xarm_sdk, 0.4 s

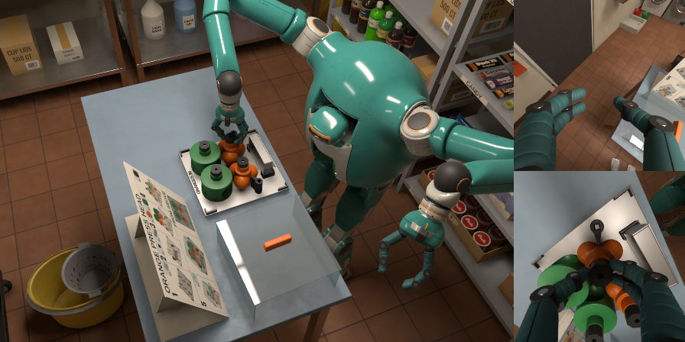R 360 -207 120, 0 -1 -100, -69 72 0, 26, tips 0 -21 145, 12 21 146, -12 22 146. L 425 502 379, 64 20 -74, 31 -95 1, 39, tips 0 29 146, 12 -27 147, -12 -27 147. Base. Camera 984 696 1376, -39 -47 -79, -80 60 3
right.set_servo_cartesian([360.0, -206.9, 119.8, -179.8, -0.6, -136.3])
right.set_gripper_position(175)
right.move_thumb(0.0, -21.4, 145.2)
right.move_index(11.5, 21.3, 146.1)
right.move_middle(-11.5, 22.0, 146.4)
left.set_servo_cartesian([424.6, 502.4, 379.3, 179.1, -42.5, 18.7])
left.set_gripper_position(265)
left.move_thumb(0.0, 29.0, 145.6)
left.move_index(11.5, -27.4, 146.8)
left.move_middle(-11.5, -27.4, 146.8)
base.move(0.0, 0.0, 0.0)

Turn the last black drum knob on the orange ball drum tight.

right.set_servo_cartesian([358.8, -205.9, 119.7, -179.5, -0.1, -180.6])
right.set_gripper_position(74)
right.move_thumb(0.0, -8.5, 141.0)
right.move_index(11.5, 12.8, 143.8)
right.move_middle(-11.5, 14.0, 143.9)
left.set_servo_cartesian([424.4, 502.7, 379.5, 179.1, -42.5, 18.7])
left.set_gripper_position(269)
left.move_thumb(0.0, 29.4, 145.9)
left.move_index(11.5, -27.8, 146.8)
left.move_middle(-11.5, -27.8, 146.8)
